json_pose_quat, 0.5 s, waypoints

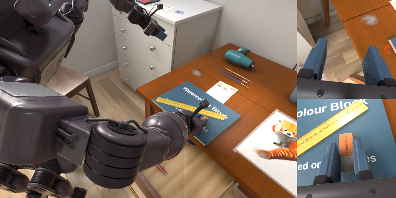R 800 -8 149, 62 63 -47, 71 -70 0, 21. L 607 449 297, 78 16 -60, 21 -98 1, 56. Camera 655 -547 752, -9 73 -68, 99 12 0
{"right": {"position": [0.800, -0.008, 0.149], "rotation": [0.199, -0.791, -0.331, -0.474], "gripper": 0.021}, "left": {"position": [0.607, 0.449, 0.297], "rotation": [0.043, -0.890, -0.098, -0.443], "gripper": 0.056}}

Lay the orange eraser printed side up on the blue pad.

{"right": {"position": [0.800, -0.008, 0.141], "rotation": [0.199, -0.791, -0.332, -0.474], "gripper": 0.000}, "left": {"rotation": [0.041, -0.893, -0.095, -0.438]}}
